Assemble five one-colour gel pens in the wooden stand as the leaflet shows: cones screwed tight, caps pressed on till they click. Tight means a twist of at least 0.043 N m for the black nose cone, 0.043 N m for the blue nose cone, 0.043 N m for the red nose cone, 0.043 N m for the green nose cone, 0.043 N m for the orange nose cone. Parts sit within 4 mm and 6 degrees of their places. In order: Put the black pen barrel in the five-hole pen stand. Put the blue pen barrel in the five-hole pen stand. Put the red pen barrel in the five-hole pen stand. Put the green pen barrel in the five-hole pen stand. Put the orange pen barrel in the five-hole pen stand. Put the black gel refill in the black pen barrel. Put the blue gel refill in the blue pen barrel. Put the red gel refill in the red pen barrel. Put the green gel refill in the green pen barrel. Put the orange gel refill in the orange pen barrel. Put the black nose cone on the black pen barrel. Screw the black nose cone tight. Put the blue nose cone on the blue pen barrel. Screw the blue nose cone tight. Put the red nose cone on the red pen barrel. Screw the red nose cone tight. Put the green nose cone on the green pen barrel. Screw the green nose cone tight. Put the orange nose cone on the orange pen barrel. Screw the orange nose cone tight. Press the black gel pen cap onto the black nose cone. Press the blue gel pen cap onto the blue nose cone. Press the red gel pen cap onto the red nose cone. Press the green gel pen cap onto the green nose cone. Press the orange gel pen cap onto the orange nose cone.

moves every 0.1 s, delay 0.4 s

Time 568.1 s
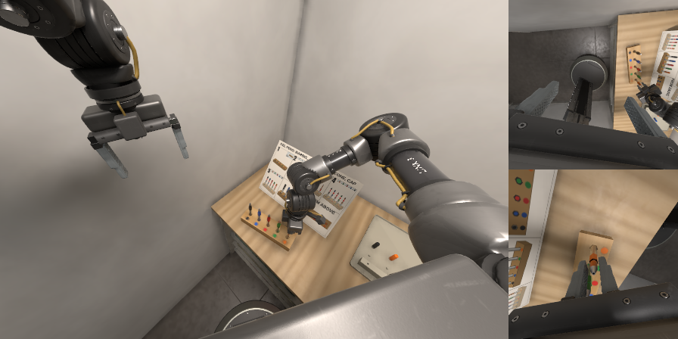C546 R534670329500600501506501400019e583567344 L445565317504600492588500547110e396487278

R500500500500476500500
hold
hold
R500500500500500500489
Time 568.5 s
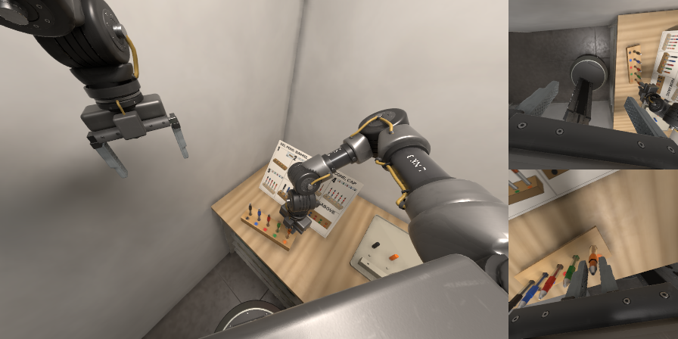C546 R534669329500600501573501432019e581564345 L445565317504600492588500547110e396487278

hold
hold
hold
hold
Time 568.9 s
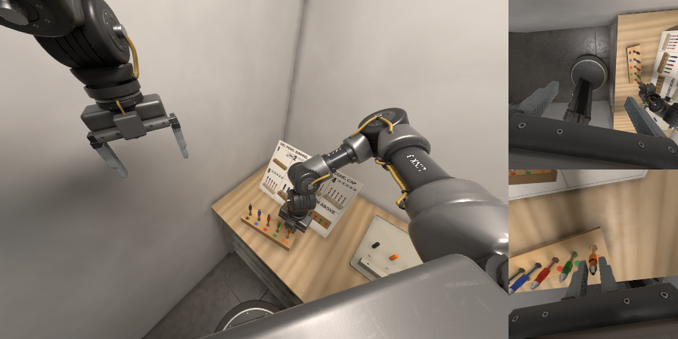C546 R534669329500600501577501437019e581564345 L445565317504600492588500547110e396487278

R500500500500500500497
R500500500500512500500
R500500500500534500500
R500500500500552500500e502504499
R500500500500557500500
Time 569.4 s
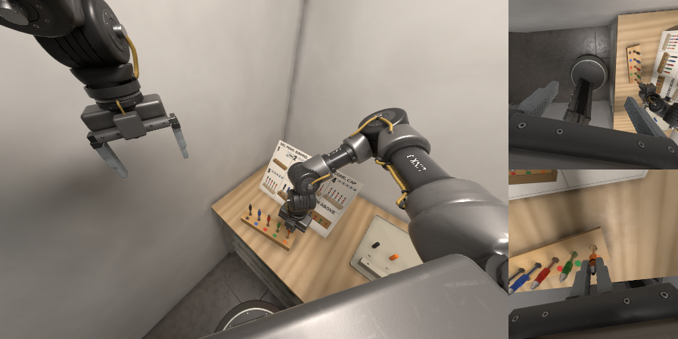C546 R534669329500600501578501437011e581564345 L445565317504600492588500547110e396487278

R500500500500557500500
R500500500500558500500e503504499
R500500500500558500500
R500500500500558500500
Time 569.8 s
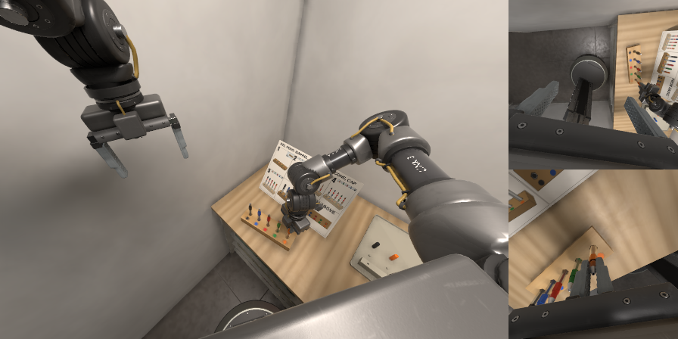C546 R534670329500600500528500404011e582566344 L445565317504600492588500547110e396487278

R500500500500558500500
R500500500500559500500e502505498
R500500500500559500500
R500500500501558500500
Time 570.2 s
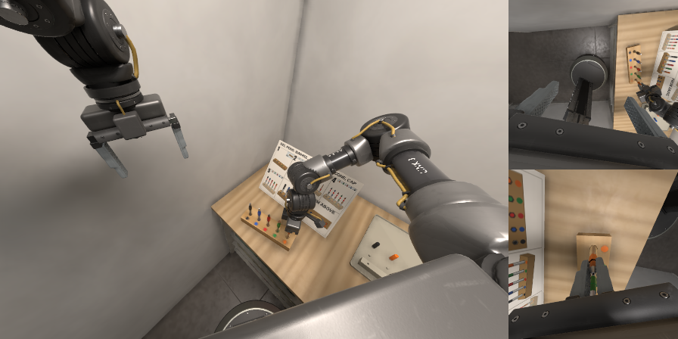C546 R534669329500600500449500414011e584568344 L445565317504600492588500547110e396487278

R500500500501558499500e501505499
R500500500500558499500
R500500500500557500500
R500500500500558500500e503502499
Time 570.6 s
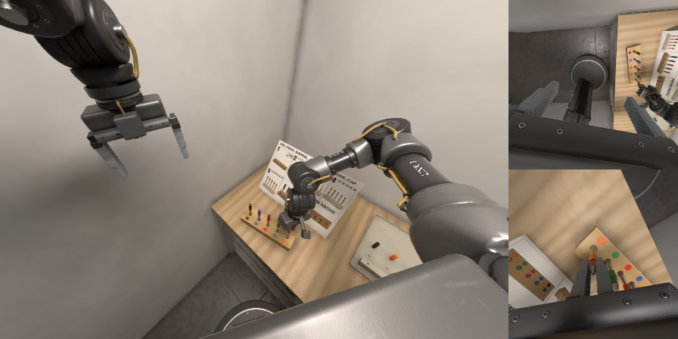C546 R534670329500600500402500479011e585570343 L445565317504600492588500547110e396487278

R501500500500558500500
R500500500500559499500
R501500500500559499500
R500500500500558500500
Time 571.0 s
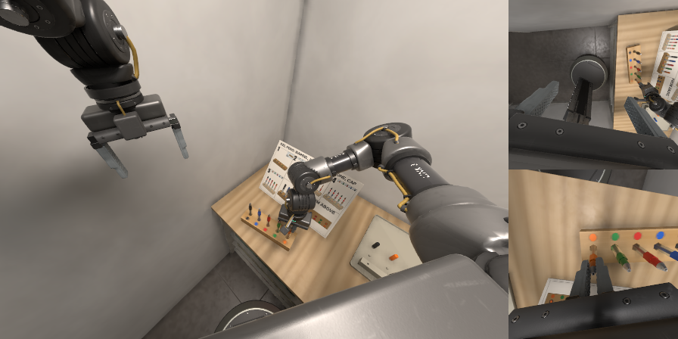C546 R534670329500600499417500556011e586572342 L445565317504600492588500547110e396487278

R501500500500558500500e502504498
R500500500500559499500
R500500500500557499500
R500500500500557500500
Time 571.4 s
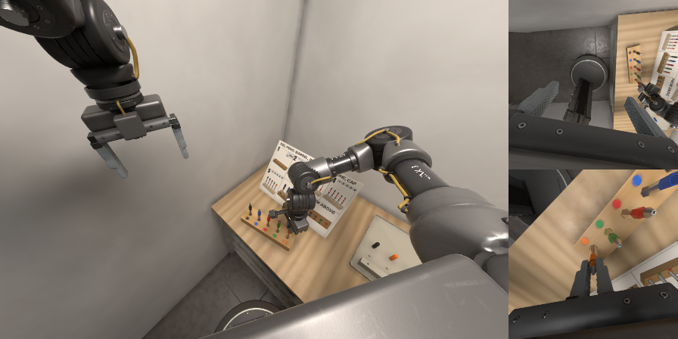C546 R534670329500600499475501597011e587574342 L445565317504600492588500547110e396487278

R501500500500546500500e501501499
R501500499500525500500
hold
hold
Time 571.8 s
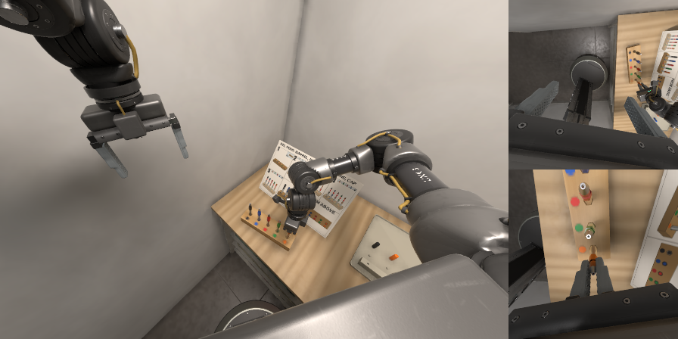C546 R534670329499600500553500585011e588576341 L445565317504600492588500547110e396487278

R500500500
R500500500500500499508
hold
hold
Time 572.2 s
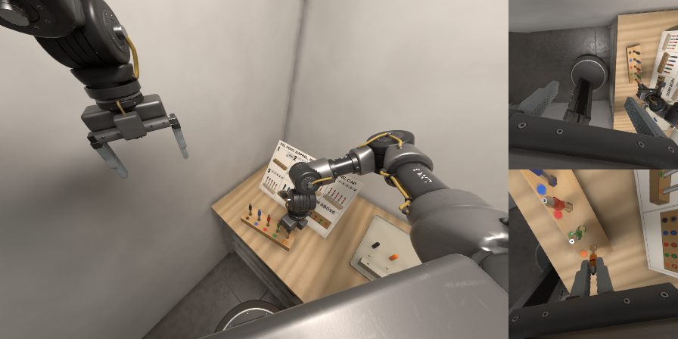C546 R534670329499600500577501563011e589576340 L445565317504600492588500547110e396487278

hold
R500500500500496500500
R500500500500477500500
R500500500500456500500
R500500500500445500500
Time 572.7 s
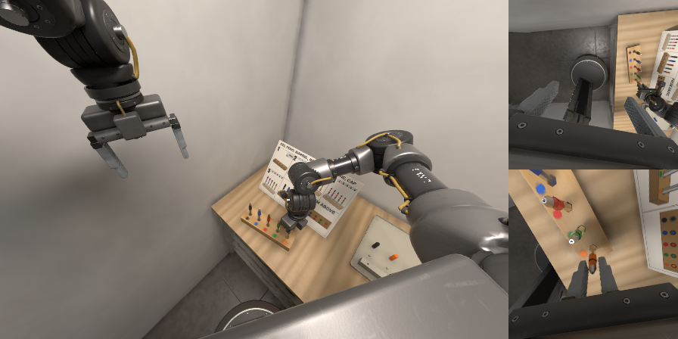C546 R534670329500600500578500563019e588576341 L445565317504600492588500547110e396487278

R500500500500442500500
R500500500500442500500e497492503
R500500500500442500500
R500499500500442500500
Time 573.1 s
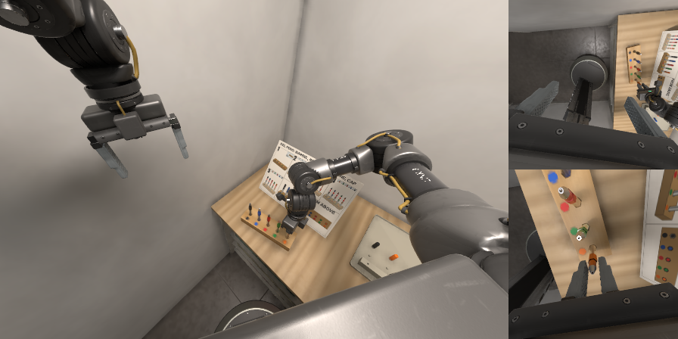C546 R534670329500600500547500588019e588576341 L445565317504600492588500547110e396487278

R500500499500441500500
R500500500500442500500
R500500500500442500500e496493503
R500499500500442500500
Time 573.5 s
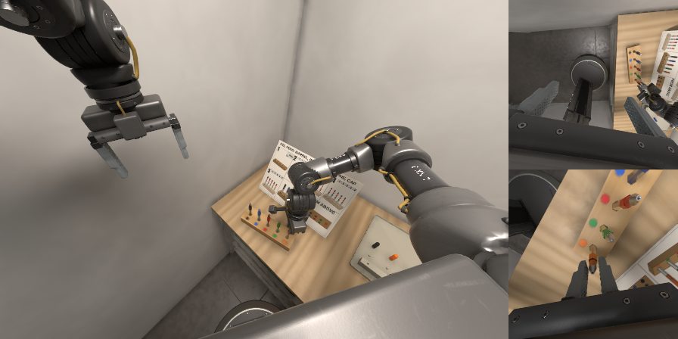C546 R534670329500600500467500595019e587573342 L445565317504600492588500547110e396487278

R500499500500441500500
R500500500500442500500
R500500500500442500500e497495502
R500500500500442500500
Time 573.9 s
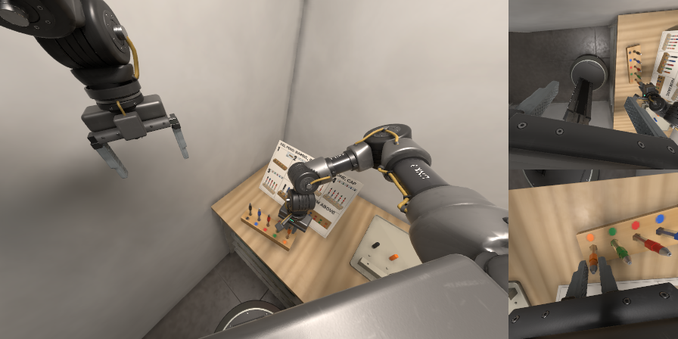C546 R534670329500600500409500541019e585571343 L445565317504600492588500547110e396487278

R500500500500442500500
R500500500500442500500e497494502
R500500500500442500500
R500499500500441500500
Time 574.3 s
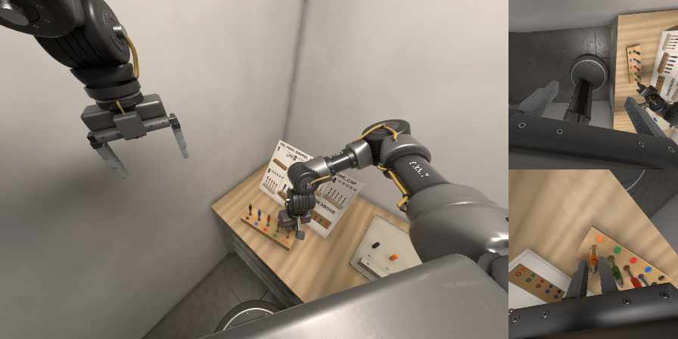C546 R534670329501600500408500461019e584569343 L445565317504600492588500547110e396487278

R500500499500441500500e498494502
R500500500500442501500
R500500500500442500500
R500500500500442500500e496493502
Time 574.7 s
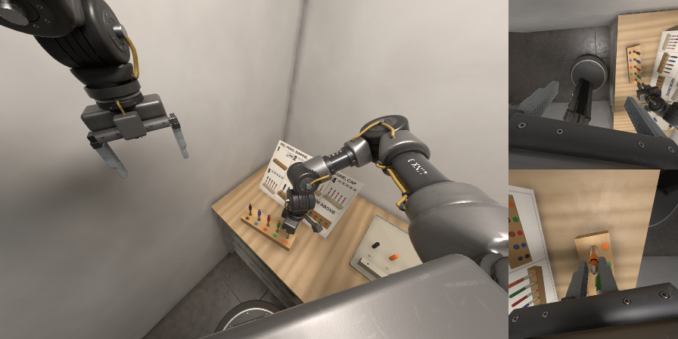C546 R534670329501600500466501406019e583567344 L445565317504600492588500547110e396487278

R500500499500446500500e497496501
R500499500500465500500
R500499500500485500500
hold
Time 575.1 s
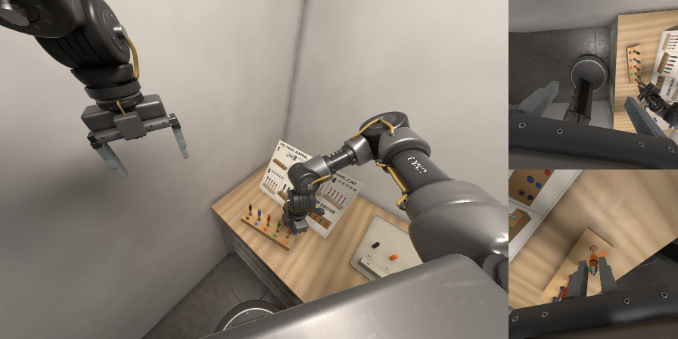C546 R534670329500600501545501411019e581565345 L445565317504600492588500547110e396487278

R500500500500500500489
hold
hold
hold
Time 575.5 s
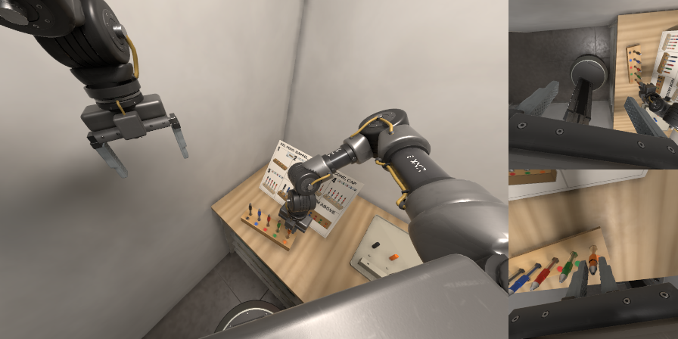C546 R534670329500600501578501437019e582564345 L445565317504600492588500547110e396487278

R500500499500504500500
R500500499500523500500
R500500500500544500500
R500500500500556500500
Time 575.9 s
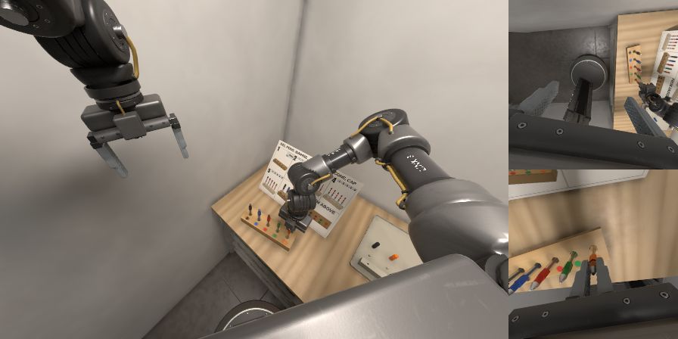C546 R534670329500600501578501437011e582564345 L445565317504600492588500547110e396487278

R500500500500558500500
R500500500500558500500
R500500500500558500500
R500500500500559500500e503503499
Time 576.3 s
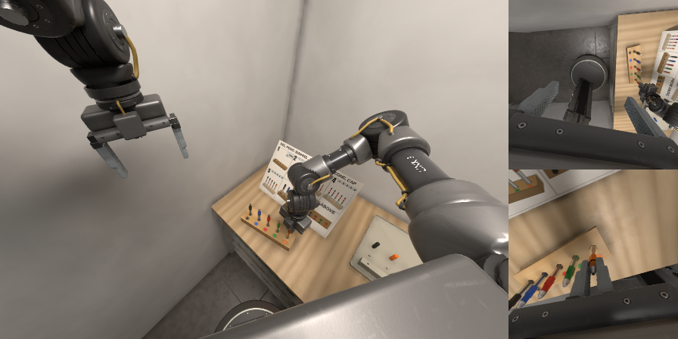C546 R534670329500600501547500412011e582566344 L445565317504600492588500547110e396487278

R500500500500558500500
R500500500500558500500
R500501500500559500500
R500501500501558500500
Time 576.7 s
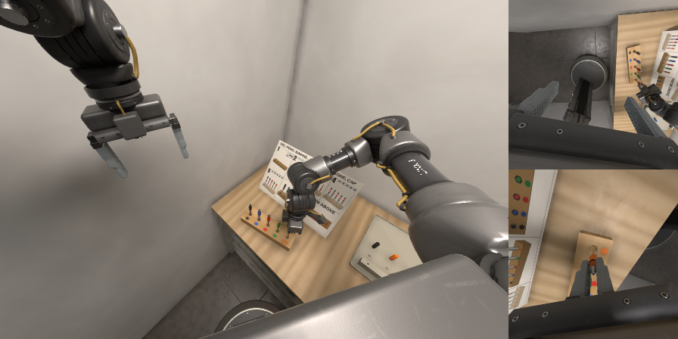C546 R534670329500600500477500403011e584569344 L445565317504600492588500547110e396487278

R500500500500557499500e501504499
R500500500500558499500
R500500500500558500500
R500500500500558500500e502504498
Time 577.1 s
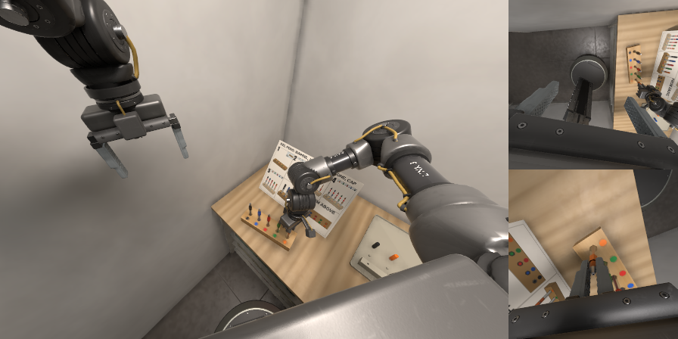C546 R534670329500600499408500460011e586572342 L445565317504600492588500547110e396487278

R501500500500558500500
R500500500500557499500
R500500500500558499500
R500501500500558499500e500505499
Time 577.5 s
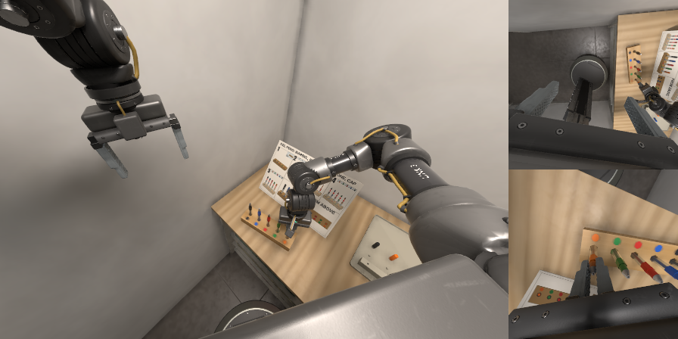C546 R534670329500600499408500540011e587574342 L445565317504600492588500547110e396487278

R500500500500558500500
R500500500500558500500
R500500500500558500500e502505498
R500500500500558500500
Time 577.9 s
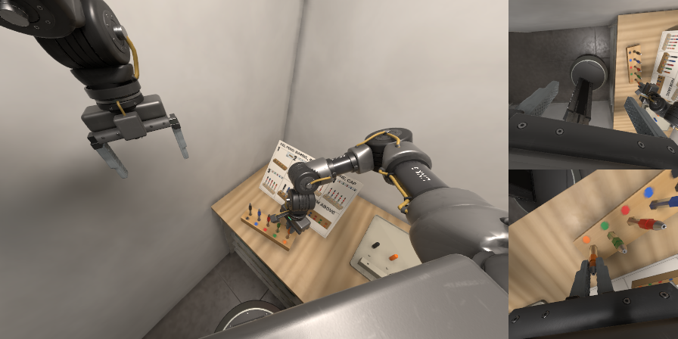C546 R534670329500600499466500594011e588576341 L445565317504600492588500547110e396487278

R500500500500555500500
R500500500500535500500e501502499
R500500499500515500500
hold
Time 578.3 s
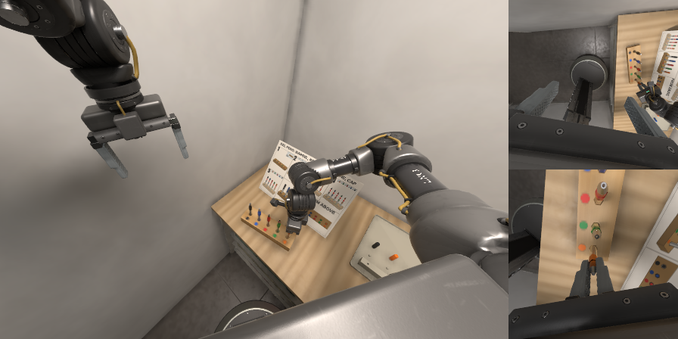C546 R534670329500600500545500589011e589578340 L445565317504600492588500547110e396487278

hold
hold
R500500500500500500514
R500500500500500500508
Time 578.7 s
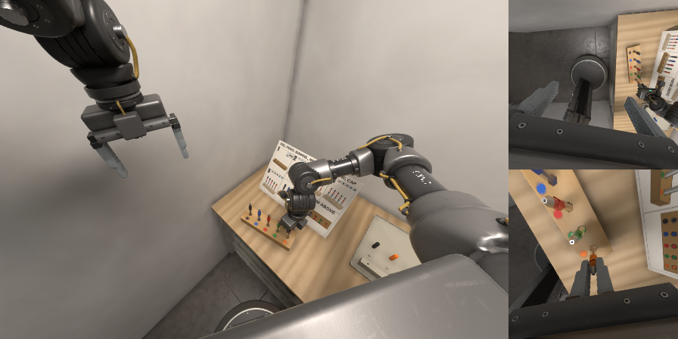C546 R534670329499600500578501563011e589578340 L445565317504600492588500547110e396487278

hold
hold
R500500500500487500500
R500500500500466500500
R500500500500449500500e498495502
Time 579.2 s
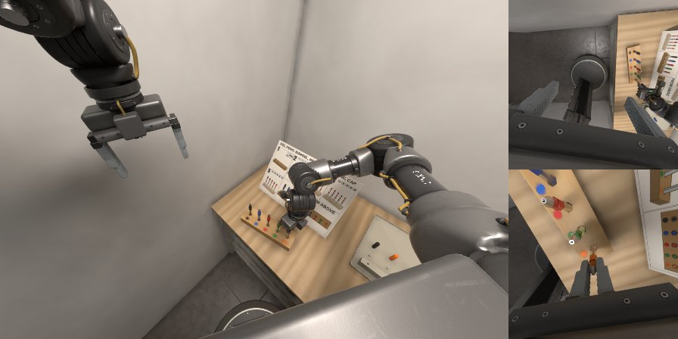C546 R534670329499600500578500563023e589578340 L445565317504600492588500547110e396487278

R500500500500442500500
R500500500500442500500
R500500500500442500500e497493503
R500499500500442500500
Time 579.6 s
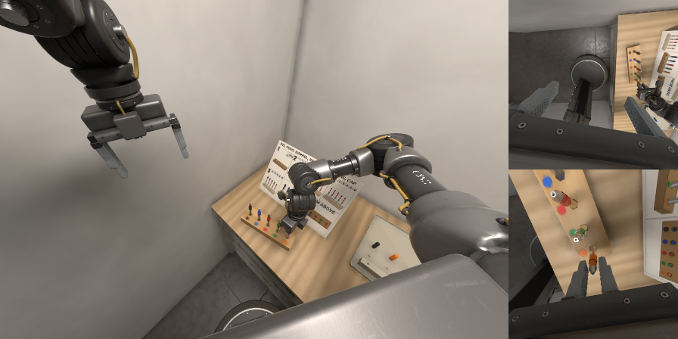C546 R534670329499600500563501577019e589578340 L445565317504600492588500547110e396487278

R500499500500441500500
R500500499500442500500
R500500499500442500500
R500500500500442500500e497493503
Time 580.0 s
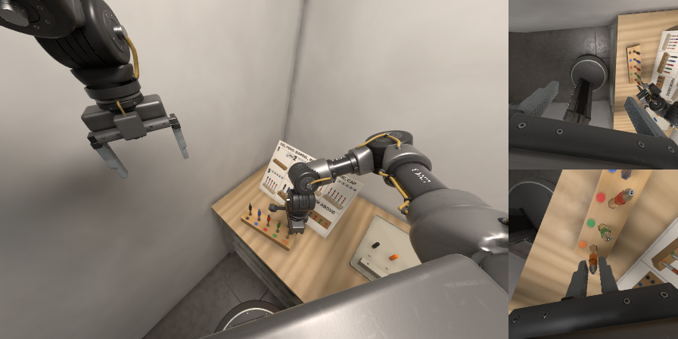C546 R534671329500600499477501597019e587575341 L445565317504600492588500547110e396487278

R500500500500441500500
R500500500500441500500
R500500500500442501500
R500500500500442501500e498493502
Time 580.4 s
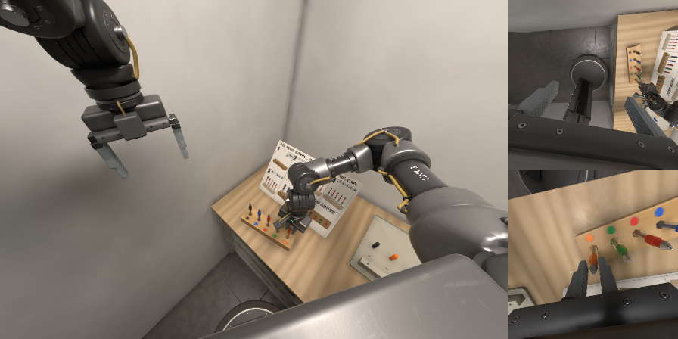C546 R534670329500600499419501559019e587574342 L445565317504600492588500547110e396487278

R501500500500442500500
R500499500500441500500
R500499500500441500500
R500500500500442500500
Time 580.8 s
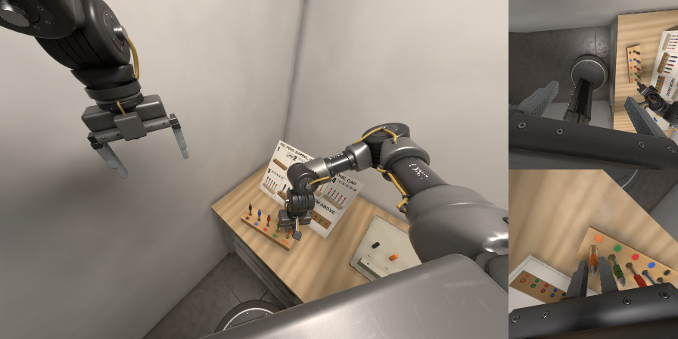C546 R534671329500600500402500480019e586572342 L445565317504600492588500547110e396487278

R500500500500442500500e495494502
R500500500500443500500
R500499500500443500500
R500500500500442500500e496493502
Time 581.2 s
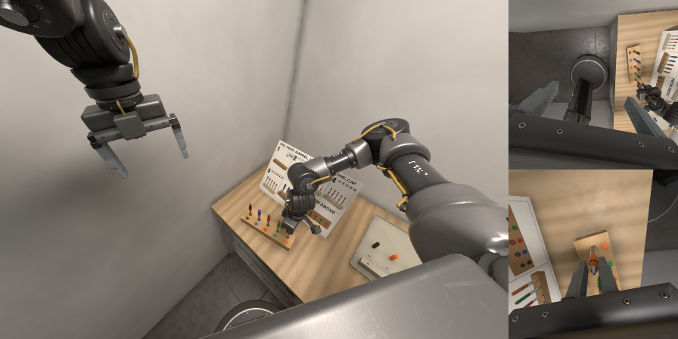C546 R534670329500600500448500415019e584570343 L445565317504600492588500547110e396487278

R500500500500441500500
R500500500500454500500
R500500499499475500500
hold
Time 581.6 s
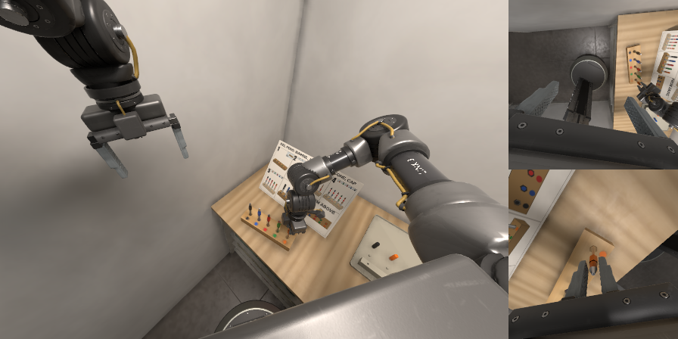C546 R534670329500600501535500406019e582567344 L445565317504600492588500547110e396487278

hold
R500500500500501500489
hold
hold
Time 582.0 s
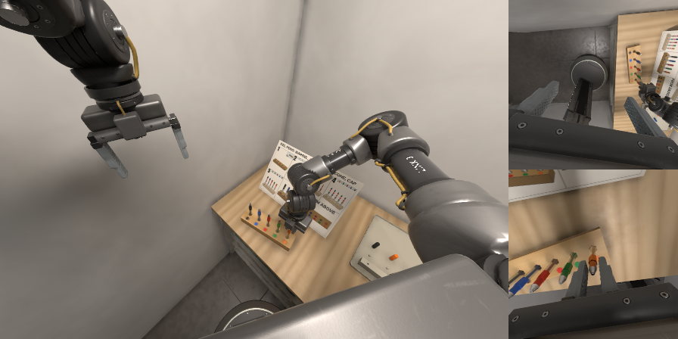C546 R534670329500600500578500437019e582565345 L445565317504600492588500547110e396487278

hold
hold
hold
R500500500500511500500
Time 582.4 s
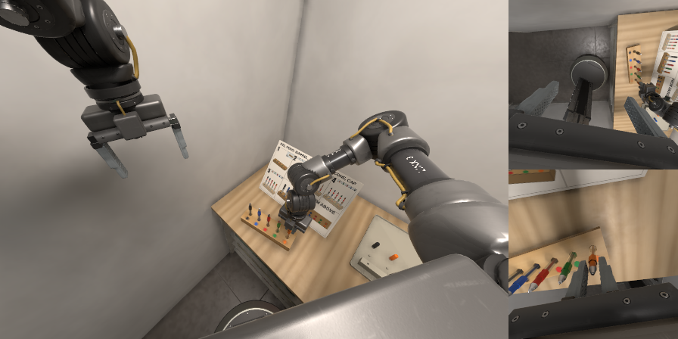C546 R534670329500600500577500437011e582566345 L445565317504600492588500547110e396487278

R500500500500532500500
R500500500501548500500
R500500500501554500500e503504499
R500500500500555500500
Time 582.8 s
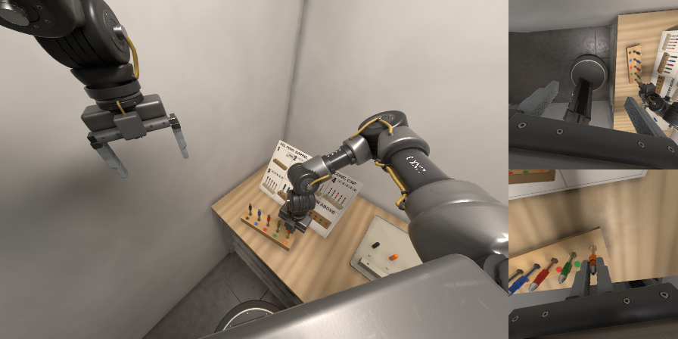C546 R534670329500600500577500436011e582566345 L445565317504600492588500547110e396487278

R500500500500555500500
R500500500500555500500
R500500500501555500500e502504499
R500500500500555500500
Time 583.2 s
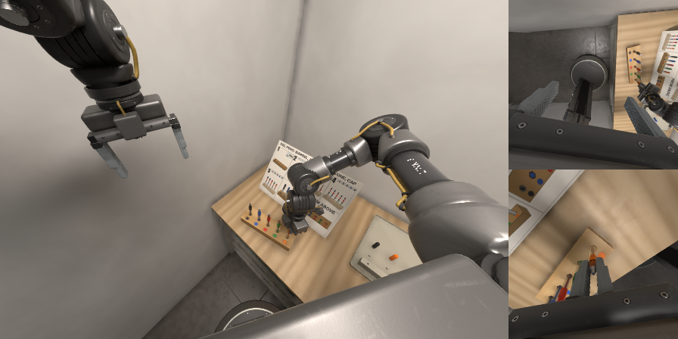C546 R534671329500600500512500401011e583568344 L445565317504600492588500547110e396487278

R500500500500554500500
R500500500500555499500
R500500500500555499500e500502500
R500500500500555500500
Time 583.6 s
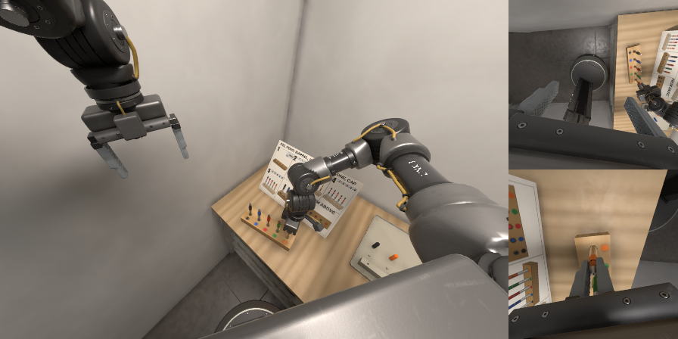C546 R534670329500600500439500420011e584570343 L445565317504600492588500547110e396487278

R500500500500555500500
R501500500500555499500
R501500500500556499500
R500500500500555500500e502504498
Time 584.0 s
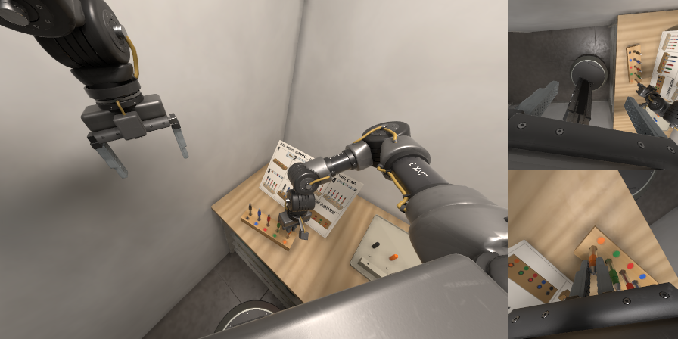C546 R534670329500600499401500485011e586572342 L445565317504600492588500547110e396487278

R500500500500555500500
R500500500500555499500
R500500500500555499500
R500500500500544500500
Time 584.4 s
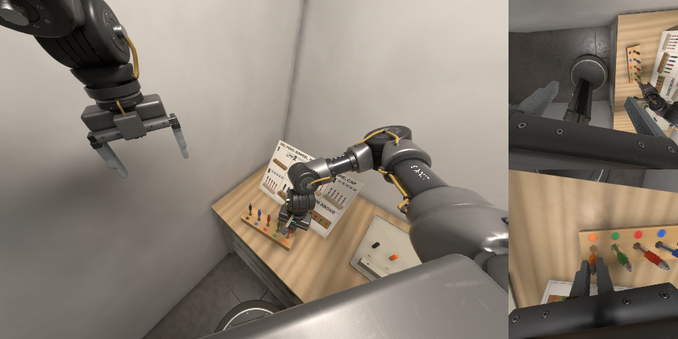C546 R534671329500600499419500559011e587574341 L445565317504600492588500547110e396487278

R501500500500523500500
hold
hold
hold
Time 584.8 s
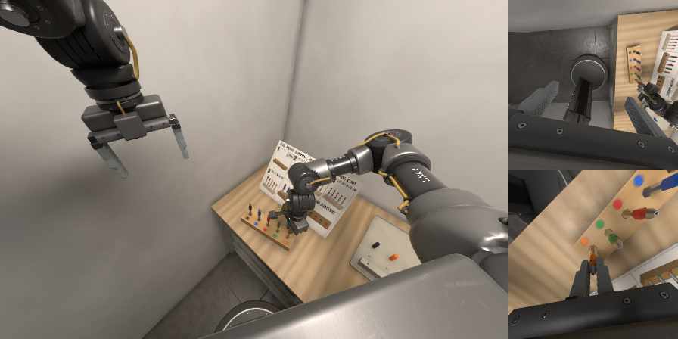C546 R534671329500600499478500598011e588576341 L445565317504600492588500547110e396487278

R500500500500515500500e498498501
R500500500500529500500
R500500500500536499500
R501500499500535499500
R500500500500528500500
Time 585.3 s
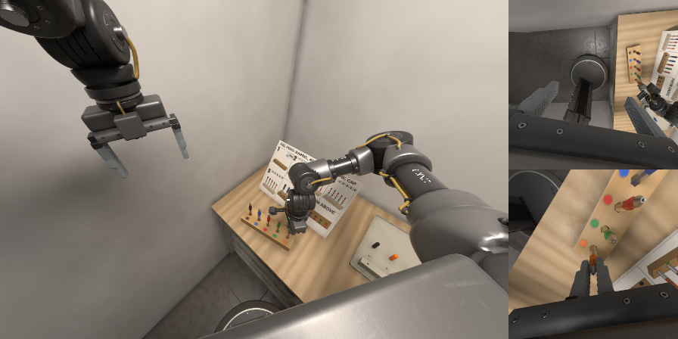C546 R534671329499600500485500599011e589576340 L445565317504600492588500547110e396487278

R500500500500519500500
R500500500500513500500
R500500500500512500500
R500500500500512500500
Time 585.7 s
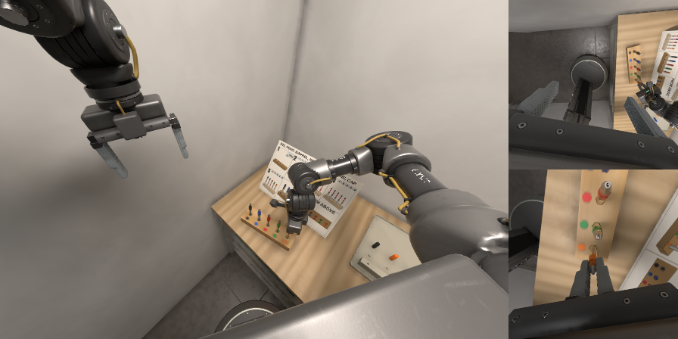C546 R534671329500600500533500594011e589577340 L445565317504600492588500547110e396487278

R500500500500513500500
R500500500500512500500
R500500500500512500500
R500500500500497500500
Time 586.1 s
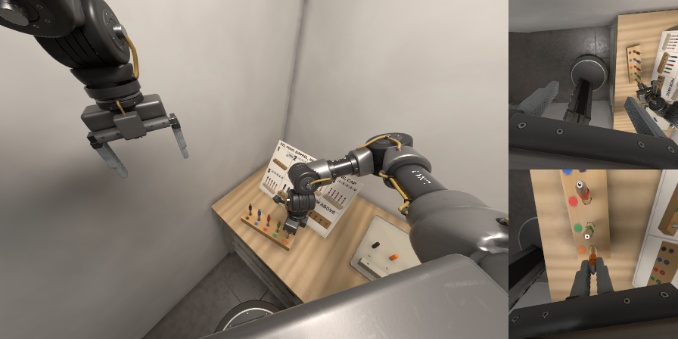C546 R534671329500600500551500586011e589578340 L445565317504600492588500547110e396487278

hold
hold
hold
hold
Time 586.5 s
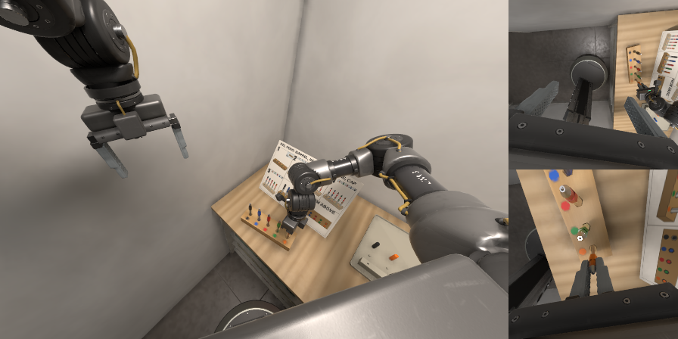C546 R534671329500600500564500577011e589579340 L445565317504600492588500547110e396487278

R500500500500516500500e497492503
R500500500500529500500
R500500500500523500500
R500500500500509500500
